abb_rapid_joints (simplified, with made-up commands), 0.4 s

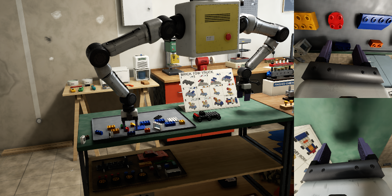R joints 18 82 -91 125 24 -46 -6, 140 -400 922, 0 0 -100, -98 19 0, 77. L joints 19 77 -91 113 29 -39 49, 161 423 869, 0 -1 -100, -32 -95 1, 59. Torso joints 564. Camera -1247 892 1436, 89 -37 -26, -40 -92 -6
T_ROB_R: MoveAbsJ [18.1,81.9,-91.2,125.2,24.0,-45.8,-6.3], v10, fine, tool0;
T_ROB_R: g_MoveTo 76.9;
T_ROB_L: MoveAbsJ [18.8,76.6,-91.3,112.7,28.5,-39.1,48.9], v10, fine, tool0;
T_ROB_L: g_MoveTo 58.5;
Set_torso [564.3];

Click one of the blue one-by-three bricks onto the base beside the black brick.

T_ROB_L: MoveAbsJ [17.6,74.1,-91.0,109.7,26.9,-38.5,50.4], v50, fine, tool0;
